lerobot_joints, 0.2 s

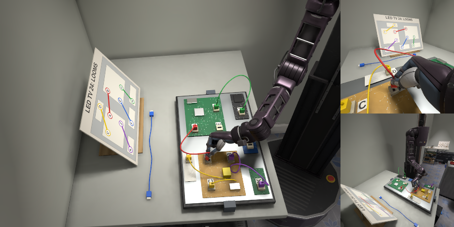R joints 9 3 1 76 129 63 -54, 502 -312 100, 60 -17 -78, -16 -98 9, 0, tips 13 33 105, 14 43 105, 6 38 53, -9 36 47, -19 35 43. Torso joints 883. Base. Camera 1019 -71 1040, -50 -38 -78, -55 83 -6
{"j1.pos": 9.0, "j2.pos": 2.6, "j3.pos": 1.2, "j4.pos": 75.7, "j5.pos": 128.9, "j6.pos": 62.7, "j7.pos": -54.5, "grip.pos": 0, "thumb_x.pos": 13.4, "thumb_y.pos": 33.4, "thumb_z.pos": 105.3, "index_x.pos": 14.2, "index_y.pos": 42.7, "index_z.pos": 105.4, "middle_x.pos": 5.6, "middle_y.pos": 37.9, "middle_z.pos": 53.1, "ring_x.pos": -8.6, "ring_y.pos": 35.8, "ring_z.pos": 46.9, "little_x.pos": -18.8, "little_y.pos": 35.4, "little_z.pos": 42.6, "t1.pos": 883.2, "forward.pos": 0.0, "left.pos": 0.0, "turn_left.pos": 0.0}

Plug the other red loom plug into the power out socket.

{"j1.pos": 12.8, "j2.pos": 0.2, "j3.pos": 2.3, "j4.pos": 69.6, "j5.pos": 124.4, "j6.pos": 67.0, "j7.pos": -48.7, "grip.pos": 0, "thumb_x.pos": 15.6, "thumb_y.pos": 56.0, "thumb_z.pos": 95.3, "index_x.pos": 18.5, "index_y.pos": 20.4, "index_z.pos": 94.6, "middle_x.pos": 5.6, "middle_y.pos": 37.9, "middle_z.pos": 53.0, "ring_x.pos": -8.7, "ring_y.pos": 35.9, "ring_z.pos": 46.8, "little_x.pos": -18.5, "little_y.pos": 35.4, "little_z.pos": 42.4, "t1.pos": 882.7, "forward.pos": 0.0, "left.pos": 0.0, "turn_left.pos": 0.0}
